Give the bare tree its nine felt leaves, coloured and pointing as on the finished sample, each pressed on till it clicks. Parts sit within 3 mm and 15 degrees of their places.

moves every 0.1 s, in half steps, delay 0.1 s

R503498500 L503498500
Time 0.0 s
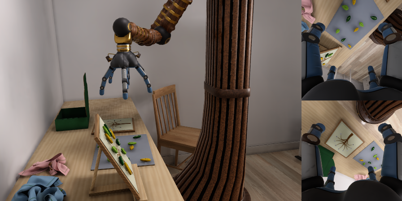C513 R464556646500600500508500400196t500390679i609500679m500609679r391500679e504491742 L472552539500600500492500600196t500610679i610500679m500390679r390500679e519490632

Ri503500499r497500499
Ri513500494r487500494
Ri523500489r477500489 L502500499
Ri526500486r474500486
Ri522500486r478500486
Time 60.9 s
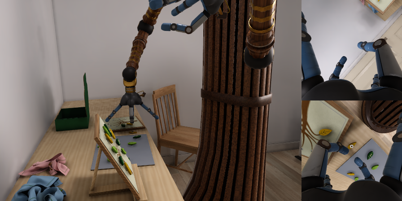C513 R471613610500600500506500400031t500474663i646500657m500525663r354500657e495476687 L511477432411539523538592493058t500538679i646500657m500461679r354500658e604512493

L508486506504506502500e510496484
L509488508504506502500e512496484
L509488508506506500500e514496483
L511490506506506500500e514496483
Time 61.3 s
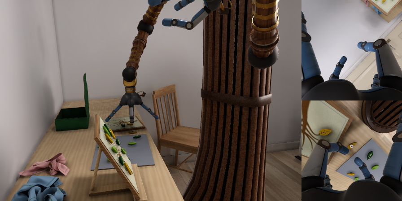C513 R471612610500600500506500400031t500474663i646500657m500525663r354500657e495476687 L512474434412537528537593495058t500538679i646500657m500461679r354500658e607512489

L511492506503506500500e514496483
L511492506502506499500e516496481
L512492505500506497500e517494477
L511490504496508498500e519492473
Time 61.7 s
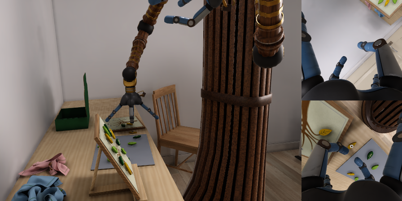C513 R471612610500600500506500400031t500474663i646500657m500525663r354500657e495476687 L513472436413537533538592496058t500538679i646500657m500461679r354500658e610511486

L508490503492510497500e521488466
L507490502486512496500e526484456
L507492499479512494500e530480450
L507494496475512493500e531476444
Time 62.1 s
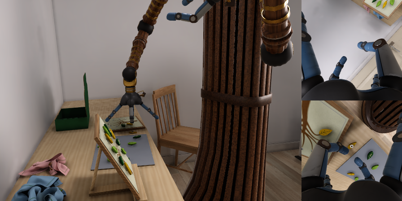C513 R471612610500600500506500400031t500474663i646500657m500525663r354500657e495476687 L515470437417542537539591487058t500538679i646500657m500461679r354500658e615508479

L507498496474514491500e531472444
L510500496474514491500e531470447
L510502496474514491500e530470450
L512504495474514491500e529470451
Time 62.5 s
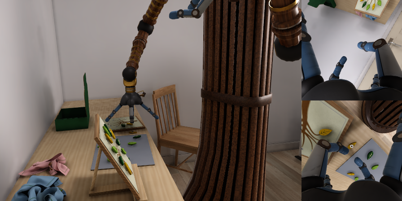C513 R471612610500600500506500400031t500474663i646500657m500525663r354500657e495476687 L516470436424554535543583465058t500538679i646500657m500461679r354500658e622503467

L513508494472514490500e529468454
L513510494475514490500e530468455
L516512494477514488500e531466460
L519514494477514488500e531466462
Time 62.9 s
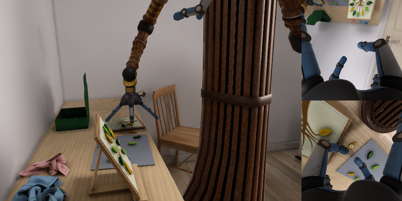C513 R471612609500600500506500400031t500474663i646500657m500525663r354500657e495476687 L518473434432566531544571444058t500538679i646500657m500461679r354500658e629496457

L520514493480514489500e531466465
L522516492480512489500e531466465
L525518492480512489500e532466467
L526518493481514487500e529466469
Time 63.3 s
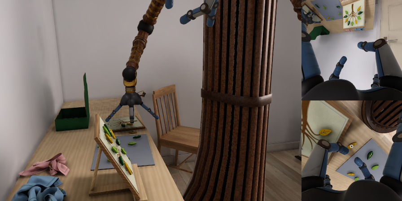C513 R471612609500600500506500400031t500474663i646500657m500525663r354500657e495476687 L523477432441577525543556429058t500538679i646500657m500461679r354500658e636489450

L528518492483514486500e529464472
L528520492484512488500e530464474
L530520492485512486500e530468477
L532520494487512488500e528468478
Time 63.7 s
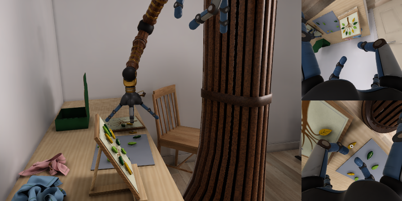C513 R471612609500600500506500400031t500474663i646500657m500525663r354500657e495476687 L528482430451585519539541418058t500538679i646500657m500461679r354500658e643482444

L533520492487510488500e528466481
L533520492488510486500e527466482
L533520492488510486500e524466482
L534520494490512488500e524470485
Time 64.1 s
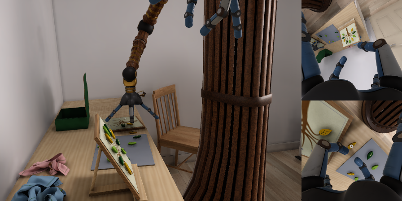C513 R471612609500600500506500400031t500474663i646500657m500525663r354500657e495476687 L536487428462591514535529411058t500538679i646500657m500461679r354500658e650475440

L534518494491510487500e524470485
L534516494491510487500e522468486
L534518494492510488500e522470489
L534516494492508488500e521474490
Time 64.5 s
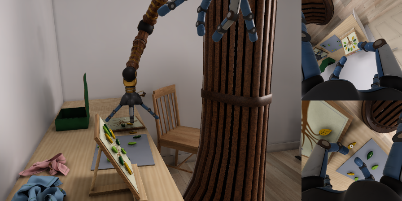C513 R471612609500600500506500400031t500474663i646500657m500525663r354500657e495476687 L543492426472595510530518406058t500538679i646500657m500461679r354500658e656468438

L534516494494508490500e519474491
L533514495494508490500e519474491
L531514497494508490500e518474493
L531512497496506490500e516476494
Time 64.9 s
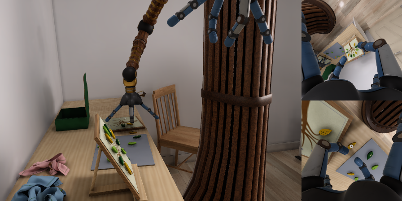C513 R471612609500600500506500400031t500474663i646500657m500525663r354500657e495476687 L551496424480598506525511404058t500538679i646500657m500461679r354500658e661463436

L531512497496506490500e516478494
L530512498495506491500e513480494
L528510499495506491500e513480494
L529508496496506493500e510480496
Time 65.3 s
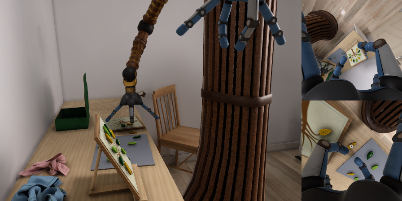C513 R471612609500600500506500400031t500474663i646500657m500525663r354500657e495476687 L558499423488599504521506402058t500538679i646500657m500461679r354500658e665458436

L527508498498506491500e510482496
L523508499499504493500e509484495
L520508499498504494500e507486496
L520506499498504494500e509488498
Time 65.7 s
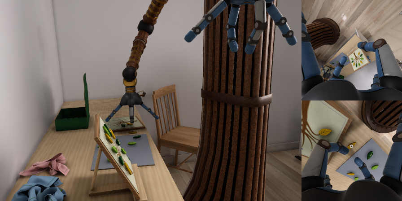C513 R471612609500600500506500400031t500474663i646500657m500525663r354500657e495476687 L563501421494600502517503401058t500538679i646500657m500461679r354500658e669454435

L518504500499502496500e506488498
L517504501499502496500
L515502503499502496500
L513502502499502496500
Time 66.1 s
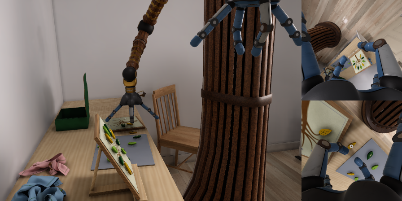C513 R471612609500600500506500400031t500474663i646500657m500525663r354500657e495477687 L567503421498600501515501401058t500538679i646500657m500461679r354500658e671451435

L511502501
L508500501499502498500
hold
hold
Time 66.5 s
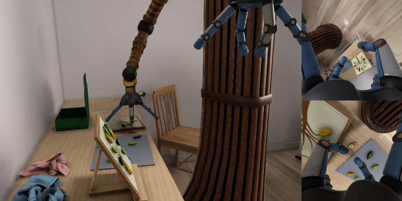C513 R471612609500600500506500400031t500474663i646500657m500525663r354500657e495477687 L570504421500600500513500401058t500538679i646500657m500461679r354500658e672451435

L501500502
hold
hold
R501510502
R503520500e516516491 L503498503
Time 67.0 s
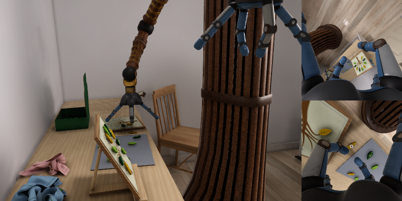C513 R471612609500600500506500400031t500474663i646500657m500525663r354500657e495477687 L570504421500600500513500401058t500538679i646500657m500461679r354500658e672451435

R503526500e522522489
R501532502e517522486
R501538502498502501500
R501538502
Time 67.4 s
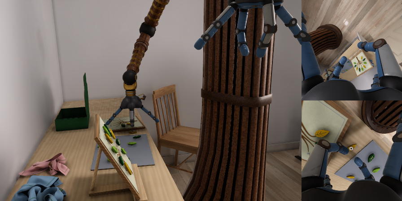C513 R471618609501600500506500400031t500474663i646500657m500525663r354500657e498481684 L570504421500600500513500401058t500538679i646500657m500461679r354500658e672450435

R501534502
R501530502
R501524502
R501518502
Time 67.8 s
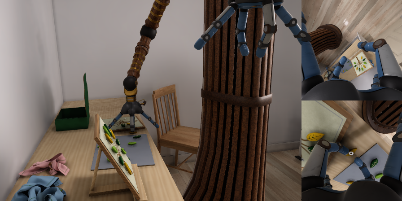C513 R471626609500600500505500400031t500474663i646500657m500525663r354500657e499485680 L570504421500600500513500401058t500538679i646500657m500461679r354500658e672450435

R500512503
R501508502
hold
hold
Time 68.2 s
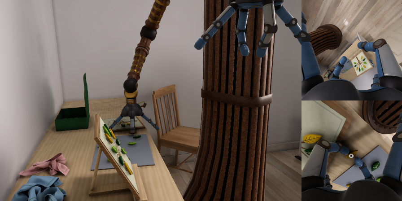C513 R471629609500600500505500400031t500475662i646500657m500525663r354500657e499486679 L570504421500600500513500401058t500538679i646500657m500461679r354500658e672450435

hold
hold
R501508502497500500500t500499502
R501510502
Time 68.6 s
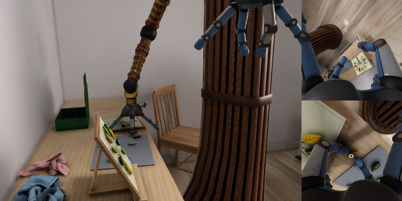C513 R471629609500600501505501400031t500475662i646500657m500525663r354500657e499486678 L570504420500600500513500401058t500538679i646500657m500461679r354500658e672450435

R502512499
R500500503500500500500
R501500502497500500500
hold
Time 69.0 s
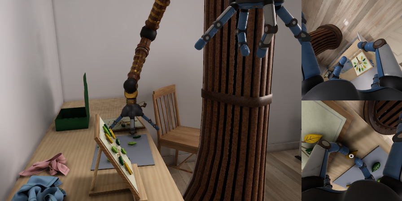C513 R471629609500600503505503400032t500474664i646500657m500525663r354500657e498487678 L570504420500600500513500401058t500538679i646500657m500461679r354500658e672451435

hold
Rt500500499
hold
R503502500497500500500t500502500m500498500
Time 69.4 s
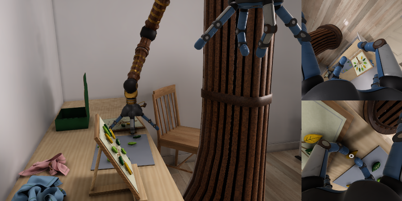C513 R471629610500600502505502400031t500475663i646500657m500525663r354500657e499486678 L570504421500600500513500401058t500538679i646500657m500461679r354500658e672450435

R502500499496500498500t500505500m500495500
Rm500495500
Rt500505500m500495500
R501500502498500501500t500505500m500494499
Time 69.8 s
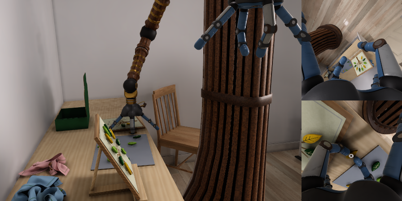C513 R471629609500600501505501400022t500479662i646500657m500521663r354500657e498486678 L570504421500600500513500401058t500538679i646500657m500461679r354500658e672450435

Rt500505500
Rt500505500m500495500
Rt500505500m500495500
Rt500501499i499500501m500497498r501500501
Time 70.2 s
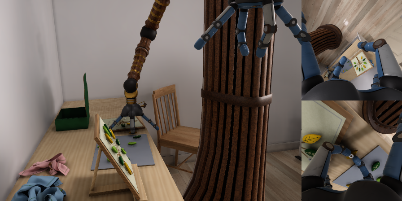C513 R471629609500600500505500400014t500484664i646500657m500517664r354500657e499486679 L570504421500600500513500401058t500538679i646500657m500461679r354500658e672450435

Rt500503497i493500506m500494495r506500505
R501502502m500494494r507500506
Rt500505497i492500506m500493496r508500506
R501502502i492500506m500493496r508500506
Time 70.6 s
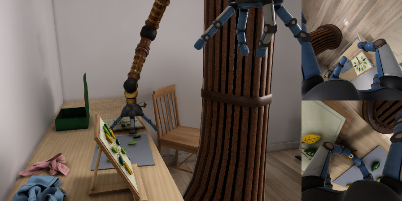C513 R471629609500600500505500400014t500484664i640500662m500517663r359500662e499486679 L570504421500600500513500401058t500538679i646500657m500461679r354500658e672450435

Ri492500506r508500506
R501504502i492500505r508500505
Ri492500505r508500505
R501502502i492500505r508500505
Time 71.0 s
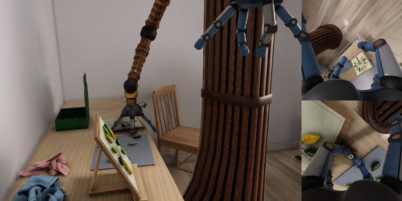C513 R471629609500600500505500400013t500484664i631500669m500517664r369500669e499486678 L570504421500600500513500401058t500538679i646500657m500461679r354500658e672450435

Ri492500505r508500505
hold
hold
R501502502
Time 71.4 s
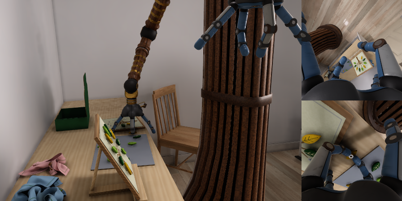C513 R471629609499600500505500400013t500484664i622500674m500517664r372500671e499486679 L570504421500600500513500401058t500538679i646500657m500461679r354500658e672450435

hold
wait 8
R501492502
R501486502
R501484502i499500500r504500502
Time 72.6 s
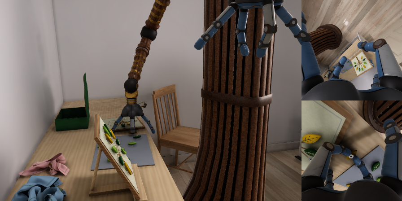C513 R471629609499600500505500400013t500484664i622500675m500517664r375500673e499486679 L570504421500600500513500401058t500538679i646500657m500461679r354500658e672450435

R501482502
R500482503e502494509
R501484502
R501490502
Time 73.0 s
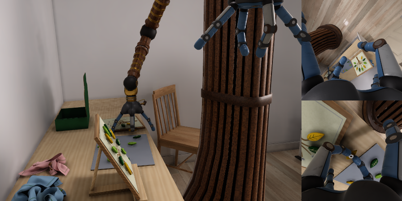C513 R471625609500600500505500400013t500484664i621500675m500517664r379500674e499484681 L570504421500600500513500401058t500538679i646500657m500461679r354500658e672450435

R501496502
hold
hold
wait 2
R500502503
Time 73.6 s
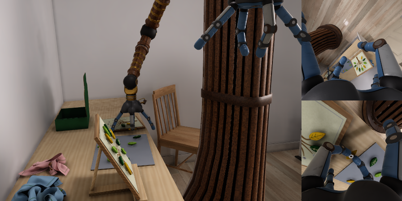C513 R471624609500600500505500400013t500484664i621500675m500517664r379500674e499484682 L570504421500600500513500401058t500538679i646500657m500461679r354500658e672450435

hold
hold
hold
R500496503 L498500504e499490493
R500494503 L498500507e499478487
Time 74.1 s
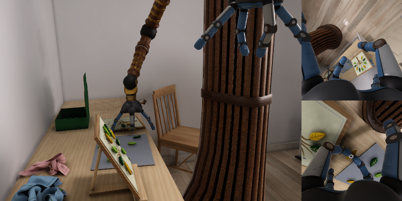C513 R471624609500600500505500400013t500484664i621500675m500517664r379500674e499484682 L570504421500600500513500401058t500538679i646500657m500461679r354500658e672450435

R501492502 L495498510e498476486
R501488502 L491500514e495478485
R500482503 L487500519e491478484
R500478503 L484500522e486478481
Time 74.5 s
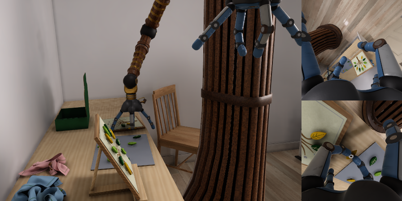C513 R471622609500600500505500400013t500484664i621500675m500517664r379500674e499483683 L568504422500600500513500401058t500538679i646500657m500461679r354500658e671445433

R501474502 L480502526e482474476
R500470500e484480512 L475502529e476484478
R500466497e472474511 L472502532
R499462496e474476509 L468504536
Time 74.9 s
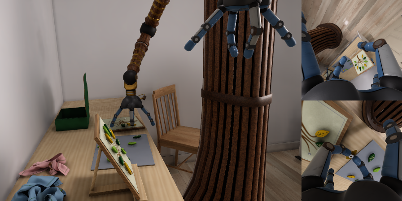C513 R471616609500600500504500400013t500484664i621500675m500517664r379500674e497479685 L564505427500600500513500401058t500538679i646500657m500461679r354500658e667441428

R498458491e467472508 L463506540
R495456488e454466502 L463504543
R496456483e463472500 L461504544
R494456478 L460504545
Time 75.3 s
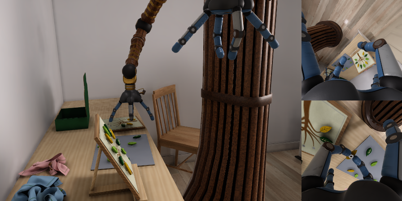C513 R470607607499600500505500400013t500484664i621500675m500517664r379500674e490473687 L555506436500600500513500401058t500538679i646500657m500461679r354500658e659444425

R493456477 L460506545
R495458476499500498500 L461506547501500502500
R493460474495500494500 L461504547505502506500
R492462472489500491500 L461504544509502511500
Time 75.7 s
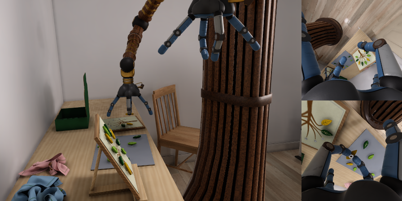C513 R469597602500600500504500400013t500484664i621500675m500517664r379500674e486469687 L546508446500600500513500401058t500538679i646500657m500461679r354500658e647448422

R489462472484502485500 L463504543516502515500
R491464471481502482500 L463506543520504520500
R489464469479502481500 L463506543520504523500
R488464471477502480500 L462506541518504521500
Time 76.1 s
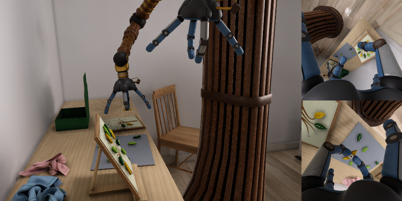C513 R467589595510599489503489401013t500484664i621500675m500517664r379500674e482465688 L536509456490599511510512401058t500538679i646500657m500461679r354500658e644456424

R488464471477502480500 L462506541520504520500
R488464471479504481500 L463506543521504521500
R488462471479504481500 L464506541521502521500
R491462474477502480500 L464506541520502520500
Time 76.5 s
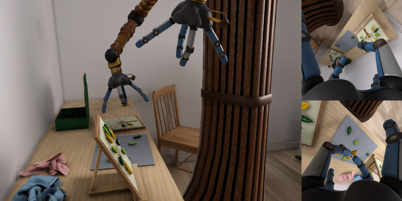C513 R464581587524593473498473404013t500484664i621500675m500517664r379500674e479461689 L527510466475593526504528404058t500538679i646500657m500461679r354500658e645465431

R492462472477502480500 L463506543520504520500
R491464471479502481500 L462508541520504523500
R492464472479502481500 L463508540520502523500
R491462474479504481500 L464508541520502520500
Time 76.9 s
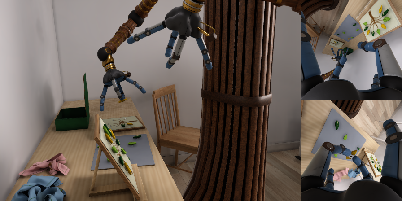C513 R462572580537583459491459409013t500484664i621500675m500517664r379500674e480462689 L517512475463583541496543410058t500538679i646500657m500461679r354500658e645475439

R491462474479504481500 L463508543520504520500
R492462475479502481500 L463506543520504520500
R493462474480502480500 L462506541520502520500
R493462474480502480500 L462508541520502520500
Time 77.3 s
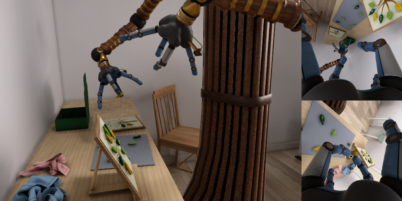C513 R460563574546570445483447417013t500484664i621500675m500517664r379500674e483467687 L508513485453570554486555417058t500538679i646500657m500461679r354500658e643485448

R493460474477502480500 L463508543518504521500
R493460474479502481500 L464508541518502521500
R495460476479502481500 L463508543521502521500
R495462476479504481500 L462508541521504521500
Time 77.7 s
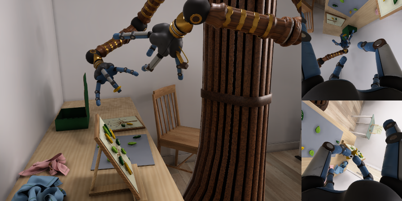C513 R458554568555552435473437427013t500484664i621500675m500517664r379500674e484473683 L498514495445553564475563427058t500538679i646500657m500461679r354500658e640494458

R495462476479504481500e498524473 L462508541520504520500
R495460476480502480500 L463508543519502518500
R495460476480502480500 L463508543520502520500
R496460474479502481500 L462508541520502520500
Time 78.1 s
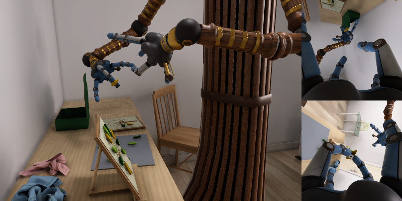C513 R456544562560533427462432438013t500484664i621500675m500517664r379500674e485478678 L489516505440533573463569438058t500538679i646500657m500461679r354500658e634502469

R496462474479502481500 L463508543520502520500
R496462474479502481500 L463508543520504520500
R496460474479504481500e510534462 L463508543519504518500
R496462474481504482500 L463508543517502517500
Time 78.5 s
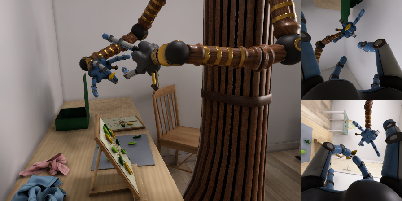C513 R454535556562512422451429450013t500484664i621500675m500517664r379500674e485484671 L479517515439511578450571451058t500538679i646500657m500461679r354500658e625509482

R499464477488502489500 L466506540509500511500
R500464479 L469504535503500503500
R500466482 L475504529
R498470483 L478502527
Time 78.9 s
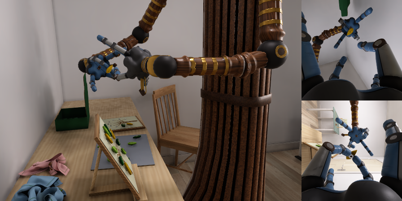C513 R453527551561500421444429457013t500484664i621500675m500517664r379500674e487488667 L471518524440500580443571457058t500538679i646500657m500461679r354500658e615513492

R498476486500500500500 L480502523
R499480487 L484502522
R499482490e487492498 L489500515e482504529
R502486493 L492500512e485506534
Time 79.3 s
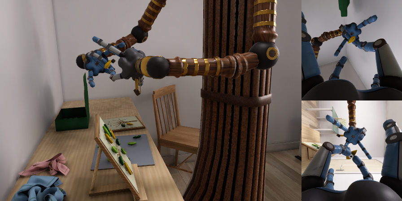C513 R452521548561500421444429457013t500484664i621500675m500517664r379500674e485487666 L465519529440500580444571457058t500538679i646500657m500461679r354500658e610513496

R505490496 L497500508e489504520
R503494497 L501498504e494500505
R503496497 L504498502e497498500
Le499500498
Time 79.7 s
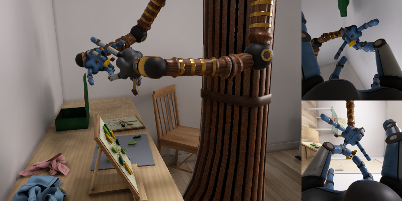C513 R451519547561500421444429457013t500484664i621500675m500517664r379500674e484486667 L463519531440500580444571457058t500538679i646500657m500461679r354500658e607514501

hold
hold
hold
hold
L507498499
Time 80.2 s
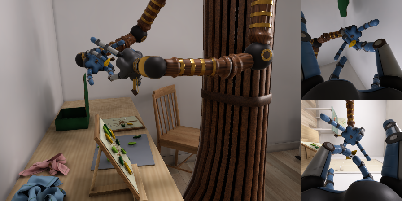C513 R451519547561500421444429457013t500484664i621500675m500517664r379500674e484486667 L463519531439500580444571457058t500538679i646500657m500461679r354500658e607514501

R507496499
L508498501
R504498499
hold
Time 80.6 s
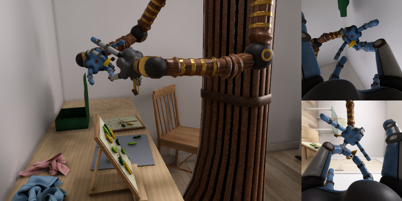C513 R452519547561500421444429457013t500484664i621500675m500517664r379500674e485486667 L464519531439500580444571457058t500538679i646500657m500461679r354500658e607514502

hold
L504498502
L501498504
L498498510
L496498514
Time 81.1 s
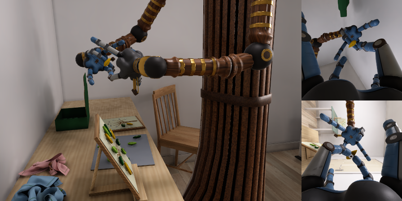C513 R452519547561500421444429457013t500484664i621500675m500517664r379500674e484486667 L463519531439500580444571457058t500538679i646500657m500461679r354500658e607514502

L495498515
L493498517502498499500
L492498515
L492498518
